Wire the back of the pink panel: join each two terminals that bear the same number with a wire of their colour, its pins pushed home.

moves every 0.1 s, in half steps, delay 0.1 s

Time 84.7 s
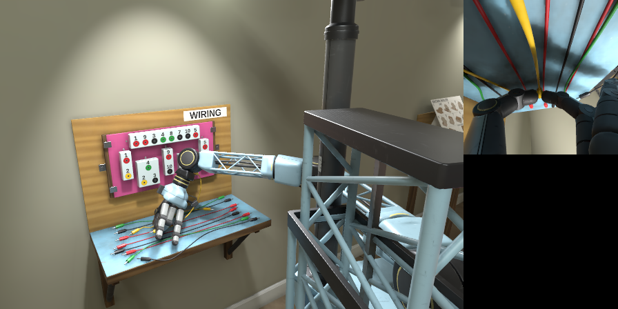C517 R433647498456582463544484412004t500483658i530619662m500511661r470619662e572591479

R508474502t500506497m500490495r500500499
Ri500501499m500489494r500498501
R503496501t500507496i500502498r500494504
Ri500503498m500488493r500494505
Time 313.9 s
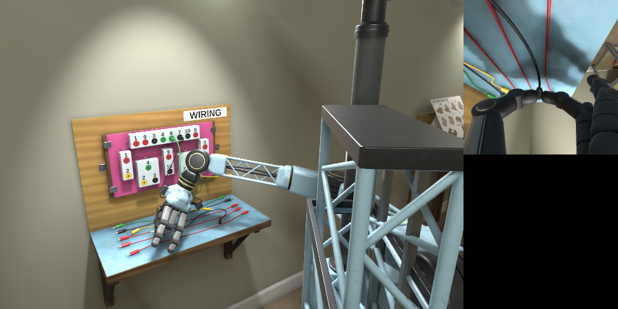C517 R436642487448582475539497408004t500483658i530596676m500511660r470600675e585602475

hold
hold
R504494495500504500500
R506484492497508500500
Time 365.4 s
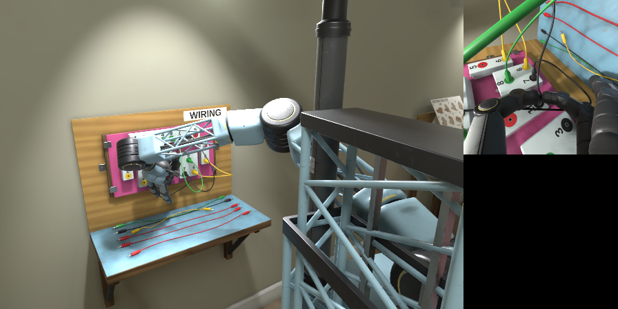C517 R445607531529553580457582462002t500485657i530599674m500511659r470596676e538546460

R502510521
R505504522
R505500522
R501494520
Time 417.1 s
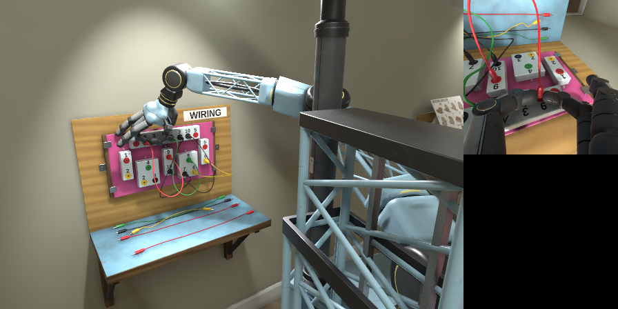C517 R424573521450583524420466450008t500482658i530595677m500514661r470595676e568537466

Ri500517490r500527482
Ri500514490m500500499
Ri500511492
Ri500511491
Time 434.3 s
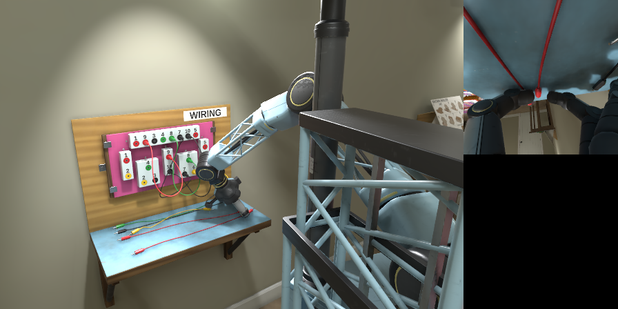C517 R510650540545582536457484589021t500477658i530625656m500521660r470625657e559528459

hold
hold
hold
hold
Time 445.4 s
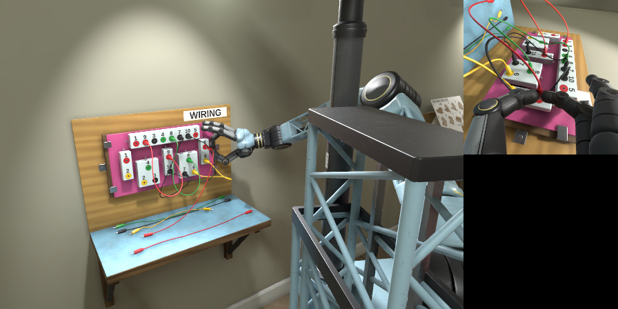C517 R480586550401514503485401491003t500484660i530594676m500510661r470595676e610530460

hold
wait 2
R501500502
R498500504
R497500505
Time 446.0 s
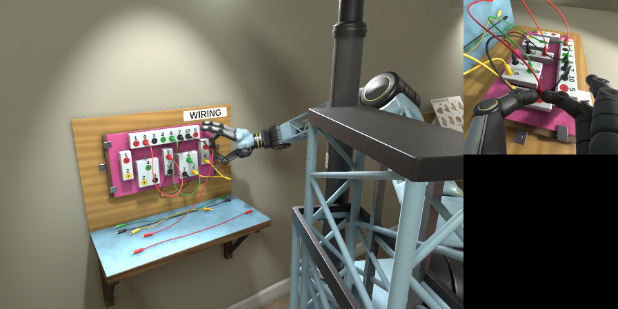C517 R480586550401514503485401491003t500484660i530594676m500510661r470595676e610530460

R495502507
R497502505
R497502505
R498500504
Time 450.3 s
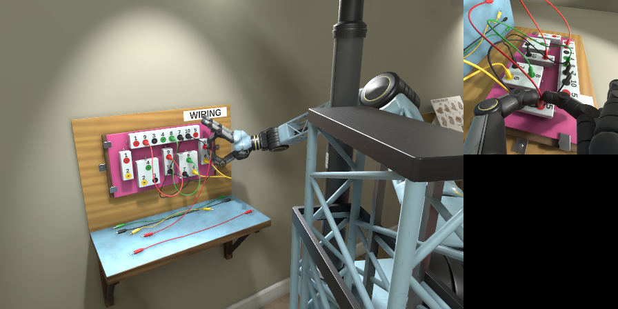C517 R477588548401514503485401491003t500485658i530625657m500511660r470623658e610530460

Rt500504500m500495500
Rt500504500m500495500
Rt500505499m500499499
R500502500t500503498m500494497r500501499
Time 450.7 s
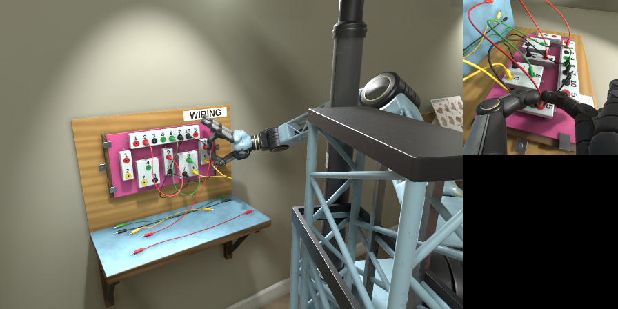C517 R477588548401514503485401491000t500487659i530625657m500510661r470623658e610530460

R497502503t500508495i500494505m500486492r500498502
R495500504t500508494i500493506m500485491r500493506
R494502508i500493506r500491508
R492502512t500509495i500492506m500484491r500490507
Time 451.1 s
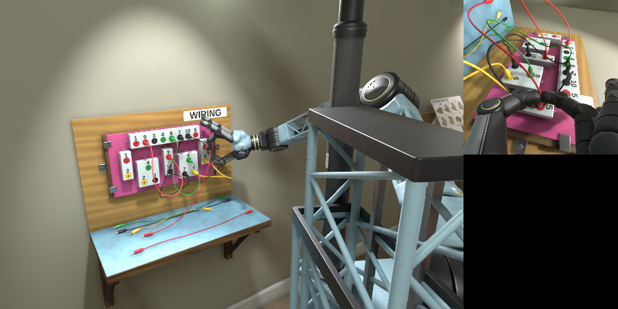C517 R477588548401514503485401491000t500489658i530619662m500508660r470619662e609530461

R490502513t500510494i500492506m500482490r500493505
R490502516t500512493i500492506m500480488r500492505
R488502517t500513492i500492505m500478486r500492505
Rt500514492i500492505m500476485r500493504
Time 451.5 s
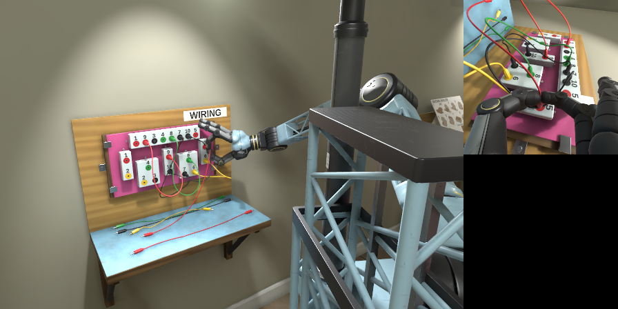C517 R476588548401514503485401491000t500489656i530611668m500508658r470608670e608531461

R491502518i500494504r500494503
Ri500493504r500495503
Ri500496502r500495503
hold
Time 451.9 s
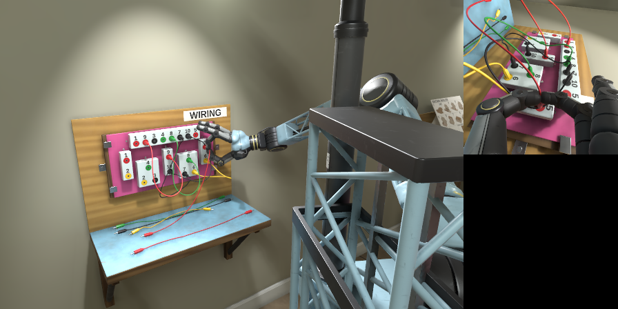C517 R476588548401514503485401491000t500489656i530602674m500508658r470601674e608531461

R492500519i500498501r500498501
R497498521
R495494519
R491492518
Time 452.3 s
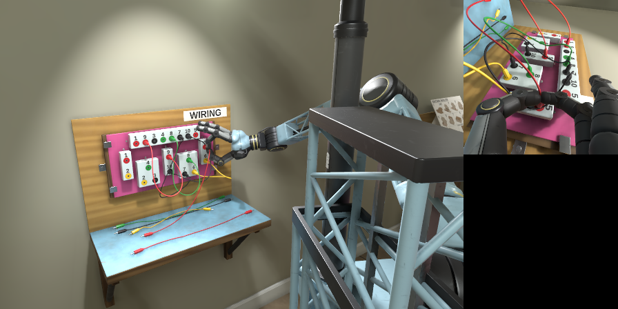C517 R476587548401514503486401491000t500489656i530599675m500508658r470600674e608531461

R487494516
R483500514
R483506514
R486512514
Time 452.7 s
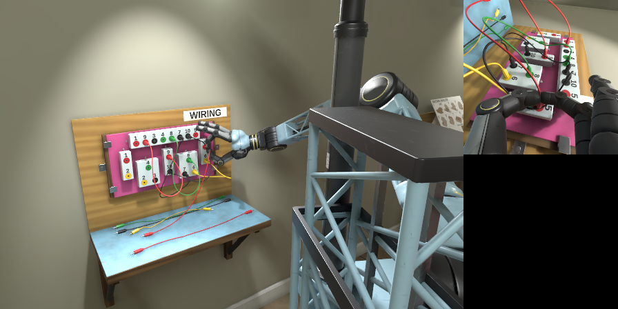C517 R475587548401514504486401491000t500489655i530599675m500507657r470600675e608531461

R490514516
R495514519
R498512523
R501508523
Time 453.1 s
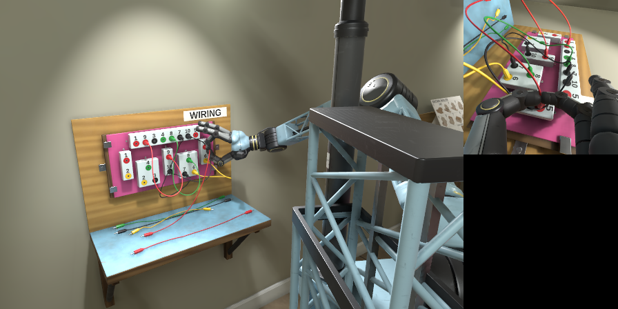C517 R475588548401514504486401491000t500490655i530599675m500508657r470601674e608531461

R498504520
R496502514
R495500509
hold
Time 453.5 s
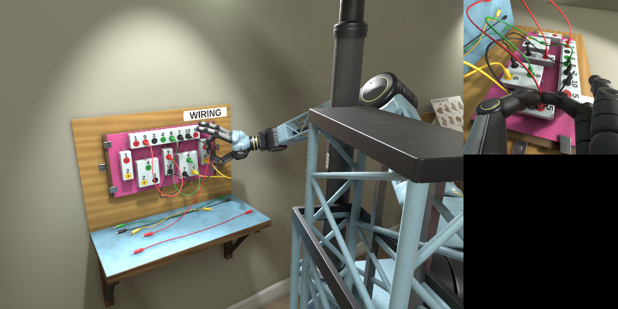C517 R476588548401514504485402491000t500489655i530599675m500507657r470601674e608531461

R493502511
hold
hold
R498502507
R501502502
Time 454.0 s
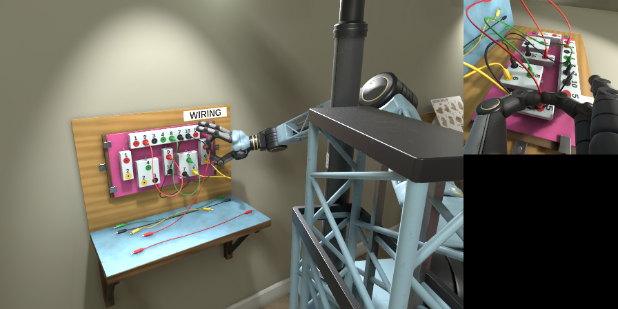C517 R476588548401514504486401491000t500489656i530599675m500507658r470601674e608531461

R501504502
R501506504i500499500r500498501
R495508512e483516511
R491508520i500499500
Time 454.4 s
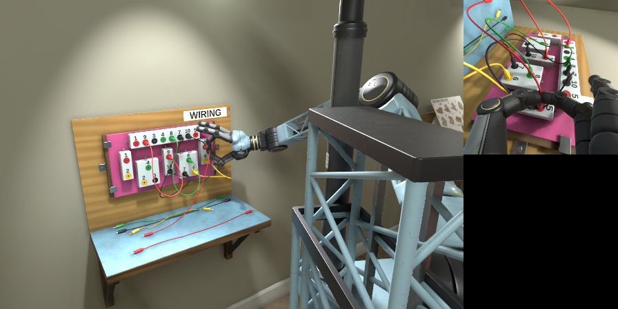C517 R476588548401514503486401491000t500490656i530598675m500507658r470600674e608530461

R491510520i500497501
R492512519r500497501
R488506517m500477487
R486502514
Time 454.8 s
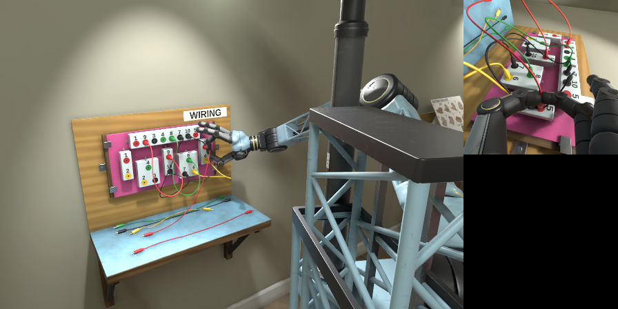C517 R476588548401514503486401490000t500490655i530595676m500507657r470600674e609532461

R486500514r500495502
R486498514
R488494517
R492494519
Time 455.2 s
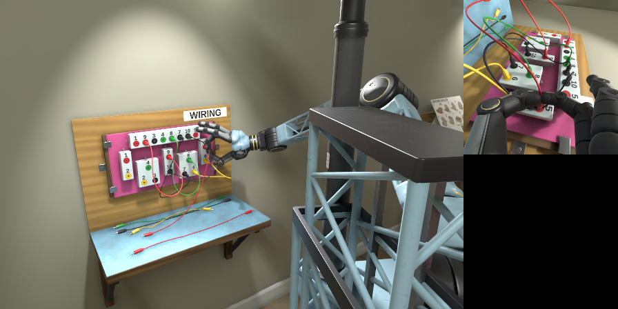C517 R475587548401514504486401491000t500490655i530595676m500507657r470599674e609531461

R497498521
R499504524
R499506524
hold
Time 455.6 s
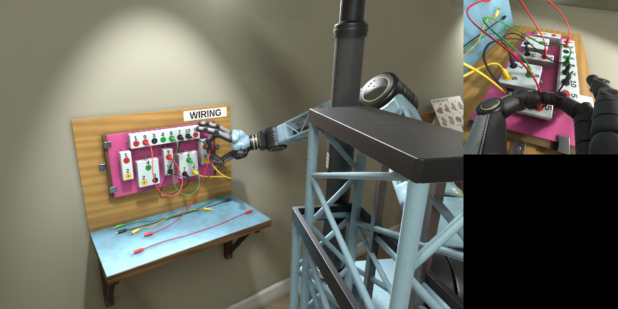C517 R476587548401514503486401491000t500489655i530595676m500506657r470598675e609531461

R491506518
R486506514
R489506512
R493504511
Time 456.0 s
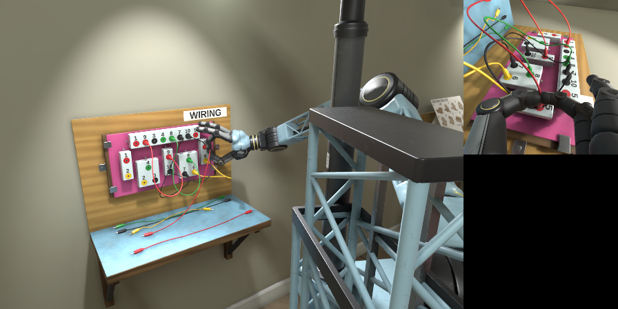C517 R476587548401514504486401491000t500489655i530595676m500506657r470598674e609531461

hold
hold
R496504508t500513493m500479487
R499504506t500508496i500507496m500486492r500504498
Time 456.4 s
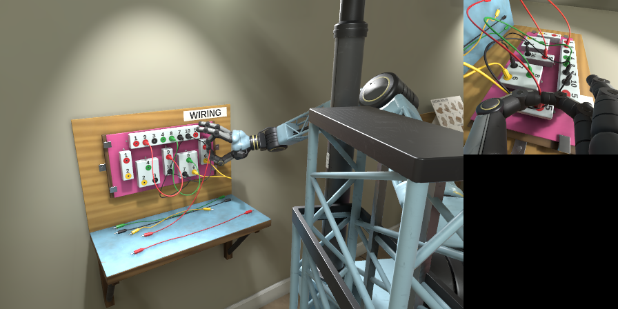C517 R476587548401514504486401491000t500489655i530595676m500506657r470598674e609531461

R500504503t500498500i500517491m500501499r500517490
R500504500t500490502i500522487m500511502r500518490
R500502500t500489503i500519487m500513503r500519487
Rt500490503i500514489m500512503r500513490
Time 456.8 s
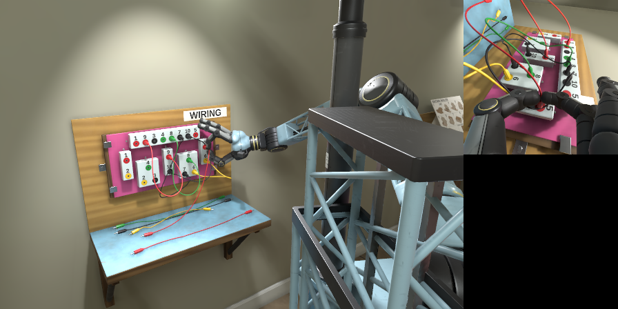C517 R476588548401514503485401491004t500485656i530613666m500512658r470615665e609530461

R503500503m500506501
R504500507t500496501i500505496m500501500
R503500513t500497500
R501500514
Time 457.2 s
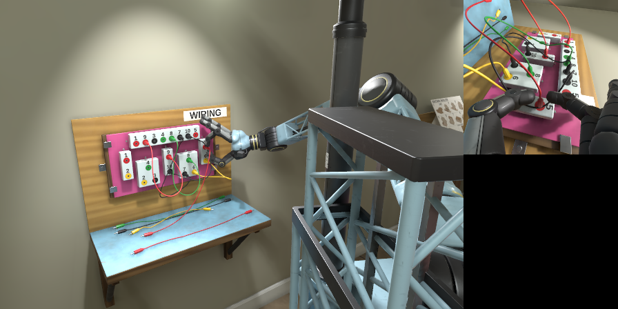C517 R476588549401514503485401491019t500478658i530624657m500520660r470624657e608531461

R503500516t500499500
R501502514
R501500514t500501500
R500500510t500502500
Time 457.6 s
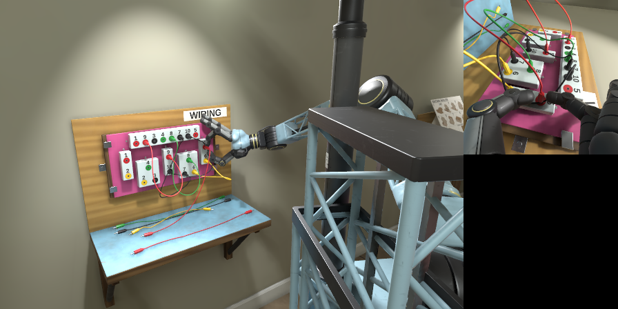C517 R476588552401514503485401491020t500476658i530625657m500520660r470625657e606532462

R502498506
hold
R503500500t500501500
hold
Rt500501500m500498500
R503498500t500505500m500495500
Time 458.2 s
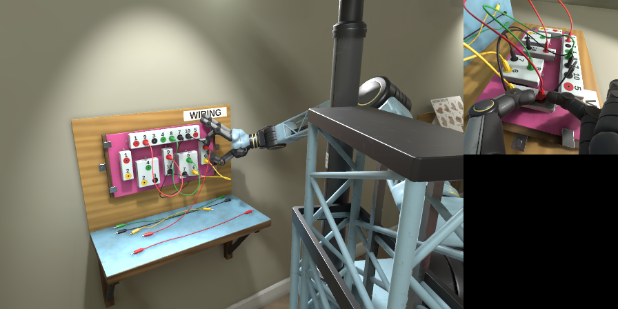C517 R476587553401514503485401491018t500478658i530625657m500519660r470625657e606533463

R503496500
R503496500m500495500
Rt500504500m500495500
Rt500499500m500495500
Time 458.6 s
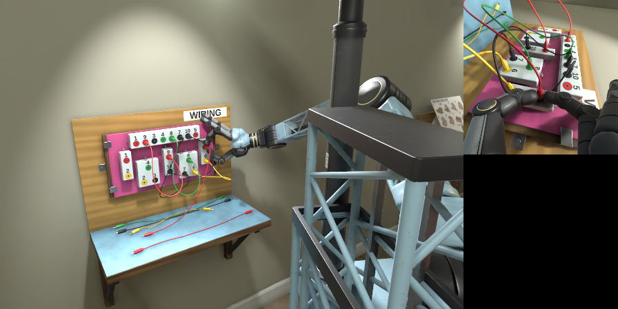C517 R476587554401514503485401491008t500482658i530625657m500514660r470625657e606533462

Rm500495500
Rt500503498i500499501m500495497
Ri500497503m500495497r500498502
R503502497t500505498i500496503m500495497r500497503
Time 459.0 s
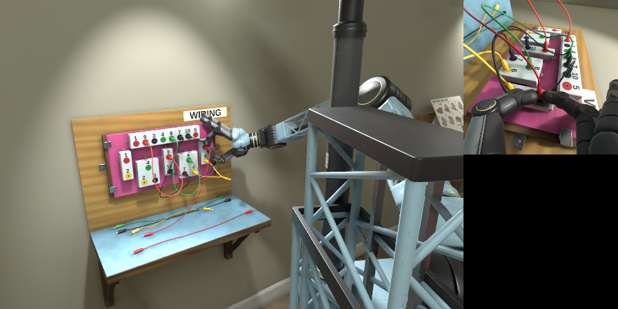C517 R476587554401514503485401491005t500482658i530624657m500511660r470625657e606533462

R505502496t500505498i500496503m500494497r500496503
R506502492i500497502m500493496r500496503
R508502488t500506497i500494505m500492495r500497503e500496497
R510500484i500494505m500491495r500494505e505496496
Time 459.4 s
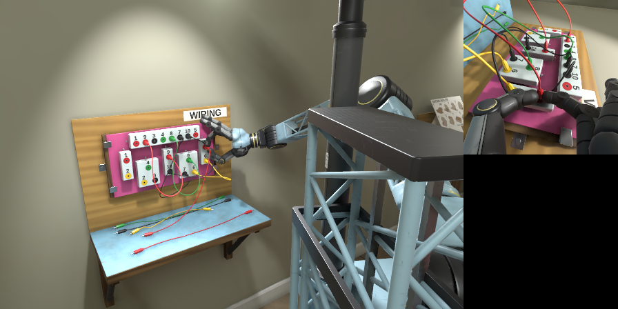C517 R476587553401514503485401491004t500484658i530619661m500511661r470620661e606532462

R512502483
R513502479t500507496i500497502m500489494r500497502
R517502473
R519502469t500508496i500498501m500488493r500499501
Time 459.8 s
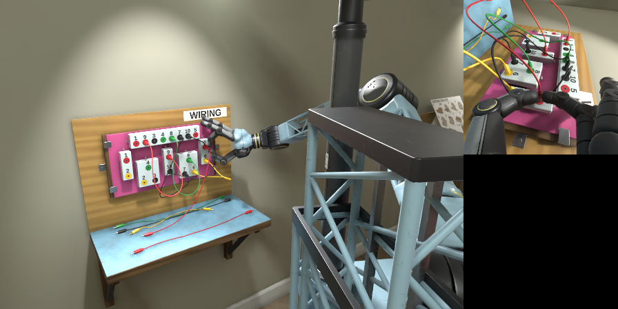C517 R478587550401514503485401491004t500484658i530613666m500511660r470614665e609531461

R519500469i500496502r500496503
R517500476t500506498i500496503m500492496r500496502
R514502483i500497502r500500499
R510502490t500506497m500491495r500499501
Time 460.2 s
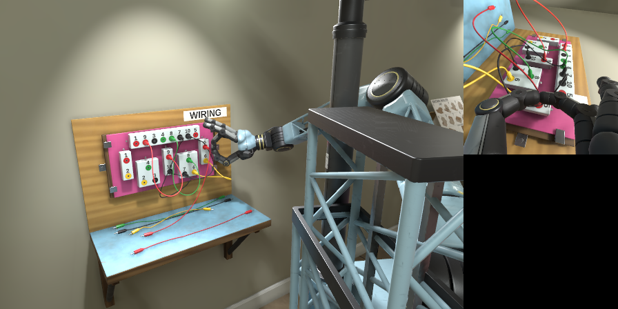C517 R482587544401514503485401491000t500488656i530610668m500506658r470611668e613527458

Rt500507496i500498501m500489494r500496502
Ri500498501r500494504
Rt500508496i500497502r500496502
Rt500503498i500492505m500495497r500492505
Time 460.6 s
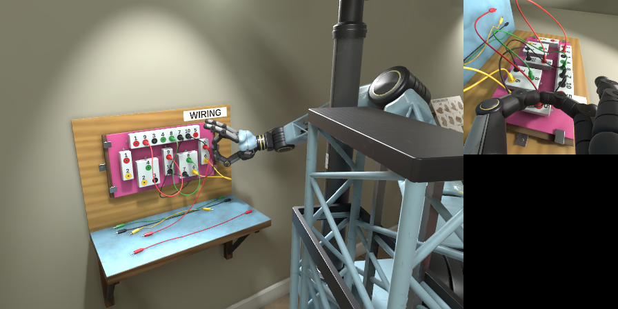C517 R482587544401514503485401491000t500488656i530607670m500506658r470607670e614527457

Rt500499500i500492505m500501500r500492505
Rt500498501i500494503m500502501r500494503
R500502500502500499500t500496501i500506496m500505501r500505497
R496502501503498495500t500492501i500519488m500510502r500516490
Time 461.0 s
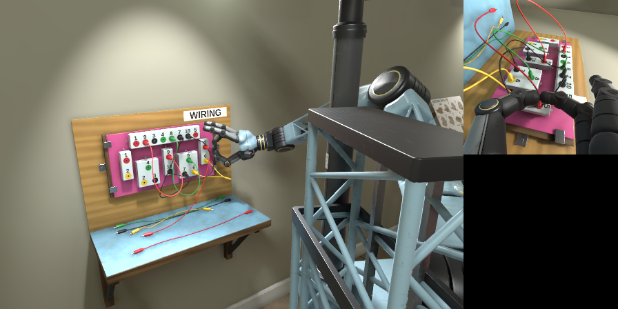C517 R482587544401514503485401491000t500487657i530599674m500508659r470600674e614527457

R491504502505498491500t500491500i500521486m500512501r500523484
R490504500505498491500t500493500i500516489r500516489
R490504500505498491500t500497500m500504500r500510492
R493504504505498491500i500505495
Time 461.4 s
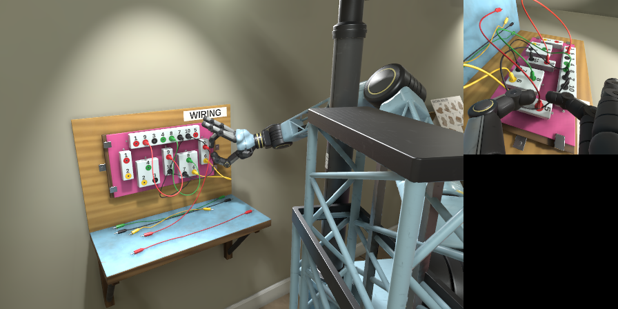C517 R480587544402520502480403488018t500478657i530620661m500519660r470622659e611525457

R491504502507498489500
R488504502505498491500
R488504507504498492500t500501500m500499500
R486504514
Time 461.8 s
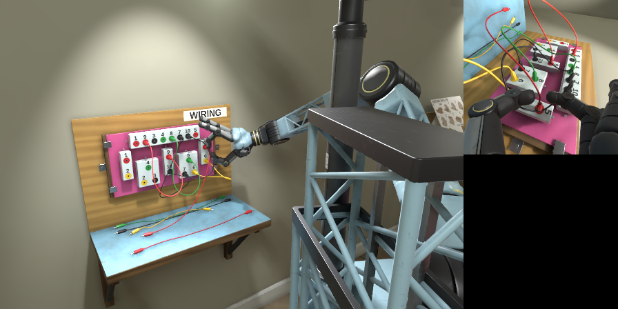C517 R478588545404526501474405484018t500478658i530624657m500520660r470624657e606523456

R485502520
R485504520
R484504521
R487502521
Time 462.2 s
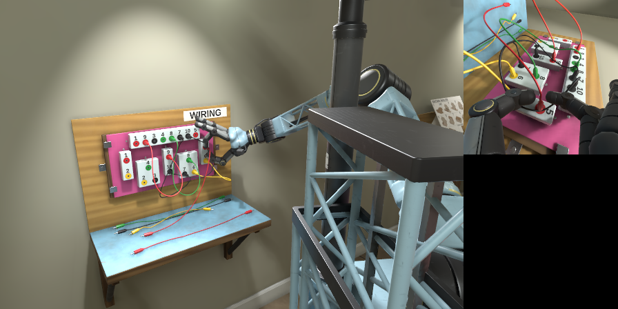C517 R474589549404528501472405483017t500479657i530624657m500519660r470624657e602525458

R490500519
R493500516t500500501
R500500513
R510498512
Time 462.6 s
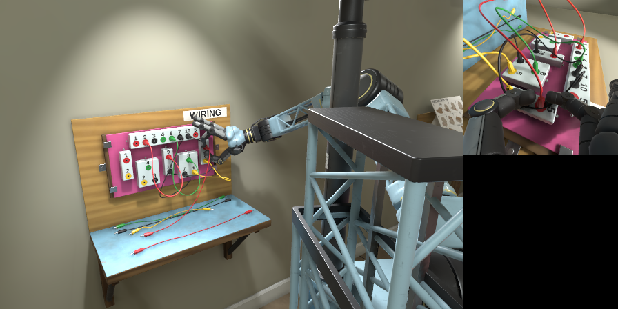C517 R472589552404528501472405483016t500479658i530624657m500519660r470624657e598528460

R516496510
R518494509
R518494509
R522494508
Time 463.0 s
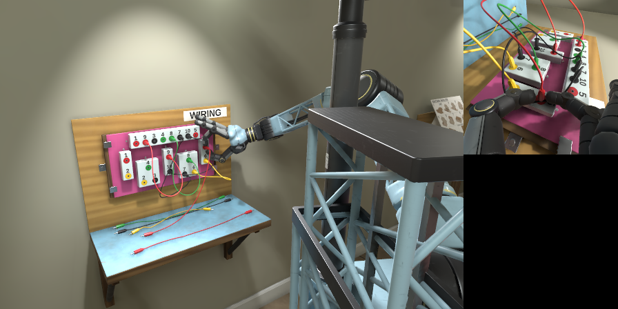C517 R475588554404528501473405483016t500479658i530624657m500519660r470624657e598528460

R525494505
R526494500e507496496
R522496489e511492494
R522498482
